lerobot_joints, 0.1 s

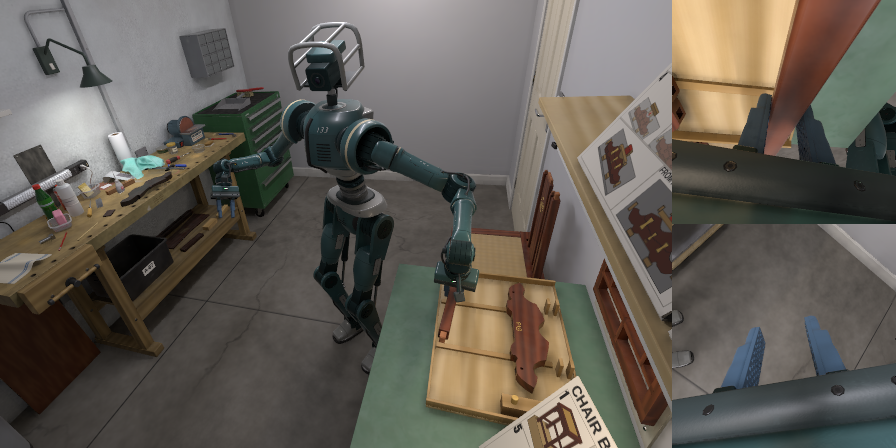R joints 9 48 -9 110 -104 72 -69, 451 -246 962, 34 56 -75, 93 -10 35, 41. L joints -55 52 59 85 -109 104 -6, 95 635 920, -22 -20 -96, 52 -85 6, 26. Torso joints 478. Base. Camera 780 1136 1713, -44 -72 -54, -81 58 -10
{"right_j1.pos": 9.3, "right_j2.pos": 48.4, "right_j3.pos": -9.3, "right_j4.pos": 110.5, "right_j5.pos": -103.9, "right_j6.pos": 71.9, "right_j7.pos": -69.0, "right_grip.pos": 37, "left_j1.pos": -54.6, "left_j2.pos": 51.8, "left_j3.pos": 59.4, "left_j4.pos": 85.4, "left_j5.pos": -108.9, "left_j6.pos": 104.1, "left_j7.pos": -5.5, "left_grip.pos": 23, "t1.pos": 477.8, "forward.pos": 0.0, "left.pos": 0.0, "turn_left.pos": 0.0}

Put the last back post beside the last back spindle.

{"right_j1.pos": 9.3, "right_j2.pos": 48.4, "right_j3.pos": -9.3, "right_j4.pos": 110.4, "right_j5.pos": -103.9, "right_j6.pos": 71.9, "right_j7.pos": -69.1, "right_grip.pos": 37, "left_j1.pos": -57.0, "left_j2.pos": 44.4, "left_j3.pos": 67.0, "left_j4.pos": 99.5, "left_j5.pos": -108.6, "left_j6.pos": 104.0, "left_j7.pos": -5.2, "left_grip.pos": 0, "t1.pos": 477.9, "forward.pos": -0.1, "left.pos": 0.1, "turn_left.pos": 0.0}
